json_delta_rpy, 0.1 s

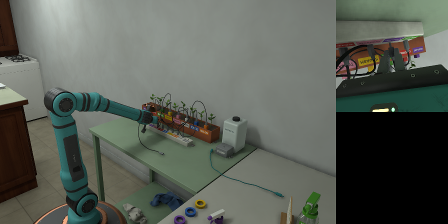R 673 178 61, 69 54 -48, -62 79 0, 12. Base. Camera -296 -1232 816, 57 73 -37, 79 -61 1

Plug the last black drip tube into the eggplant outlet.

{"arm": {"position": {"x": -0.2, "y": -0.3, "z": -3.1}, "grip": 0.00}}
